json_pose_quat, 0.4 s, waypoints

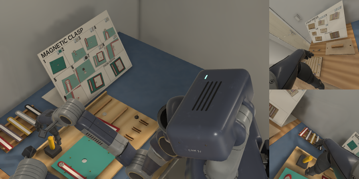R 516 -447 116, 7 -5 -100, 78 -62 9, 86, tips 15 -2 125, 24 99 126, 6 100 125, -10 40 66, -22 39 60. L 547 -42 268, 0 0 -100, -100 0 0, 96, tips 15 12 123, 21 -106 124, 4 -106 125, -13 -107 122, -28 -104 102. Base. Camera 206 420 1167, 0 -73 -69, -100 0 0
{"right": {"position": [0.516, -0.447, 0.116], "rotation": [0.039, 0.898, 0.437, 0.019], "gripper": 0.086, "thumb": [0.015, -0.002, 0.125], "index": [0.024, 0.099, 0.126], "middle": [0.006, 0.100, 0.125], "ring": [-0.010, 0.040, 0.066], "little": [-0.022, 0.039, 0.060]}, "left": {"position": [0.547, -0.042, 0.268], "rotation": [0.000, 0.707, -0.707, -0.002], "gripper": 0.096, "thumb": [0.015, 0.012, 0.123], "index": [0.021, -0.106, 0.124], "middle": [0.004, -0.106, 0.125], "ring": [-0.013, -0.107, 0.122], "little": [-0.028, -0.104, 0.102]}, "base": [0.000, 0.000, 0.000]}

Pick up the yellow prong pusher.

{"right": {"position": [0.516, -0.448, 0.068], "rotation": [0.040, 0.897, 0.440, 0.016], "gripper": 0.050, "thumb": [0.015, 0.019, 0.124], "index": [0.024, 0.080, 0.125], "middle": [0.006, 0.081, 0.125], "little": [-0.021, 0.039, 0.060]}, "left": {"position": [0.546, -0.042, 0.268], "rotation": [0.000, 0.707, -0.707, -0.001]}}
